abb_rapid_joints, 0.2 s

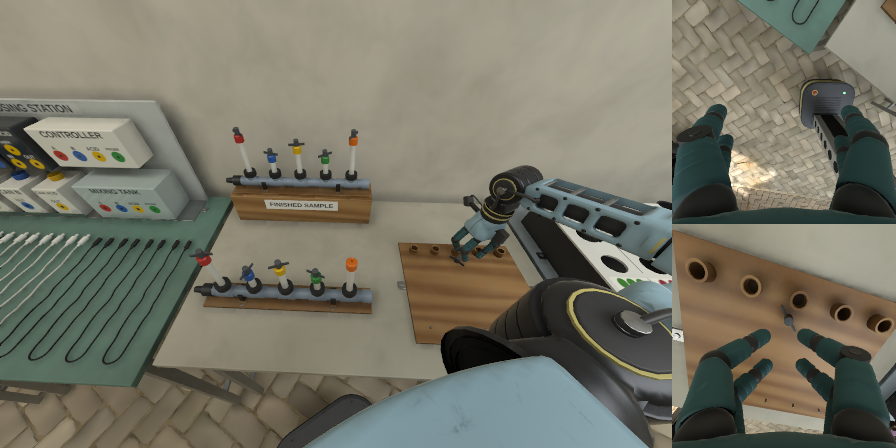R joints 88 116 -102 113 -94 78 -77, 267 -536 886, 0 0 -100, -27 -96 0, 26, tips 19 -21 131, 19 21 131, -19 21 131, -19 -21 131. L joints 122 95 -98 126 -77 110 -56, 327 375 1068, 0 0 -100, 0 -100 0, 112, tips 19 66 131, 19 -66 131, -19 -66 131, -19 66 131. Torso joints 689. Base. Head -29 47. Camera 120 -40 1389, 60 -34 -73, -49 -87 0
T_ROB_R: MoveAbsJ [88.1,116.5,-101.5,113.2,-94.3,77.5,-77.3], vmax, fine, tool0;
T_ROB_R: g_MoveTo 26.0;
T_ROB_R: Set_thumb [18.7,-20.9,130.8];
T_ROB_R: Set_index [18.6,21.3,131.0];
T_ROB_R: Set_middle [-18.6,20.9,131.0];
T_ROB_R: Set_ring [-18.6,-20.8,131.0];
T_ROB_L: MoveAbsJ [121.9,94.6,-98.1,126.3,-77.4,110.5,-55.8], vmax, fine, tool0;
T_ROB_L: g_MoveTo 111.7;
T_ROB_L: Set_thumb [18.6,66.1,131.0];
T_ROB_L: Set_index [18.6,-66.1,131.1];
T_ROB_L: Set_middle [-18.6,-66.1,131.0];
T_ROB_L: Set_ring [-18.6,66.1,131.0];
Set_torso [688.8];
Set_base [0.0,0.0,0.0];
Set_head [-29.4,46.9];

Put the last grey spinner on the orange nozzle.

T_ROB_R: MoveAbsJ [87.4,116.6,-103.7,111.6,-94.7,74.9,-81.3], vmax, fine, tool0;
T_ROB_R: g_MoveTo 26.1;
T_ROB_R: Set_thumb [18.7,-21.2,130.6];
T_ROB_R: Set_index [18.6,21.4,131.0];
T_ROB_R: Set_middle [-18.6,20.7,131.0];
T_ROB_R: Set_ring [-18.6,-20.7,131.0];
T_ROB_L: MoveAbsJ [121.9,94.6,-98.0,126.3,-77.4,110.5,-55.8], vmax, fine, tool0;
Set_base [0.0,0.2,0.0];
Set_head [-29.3,46.9];
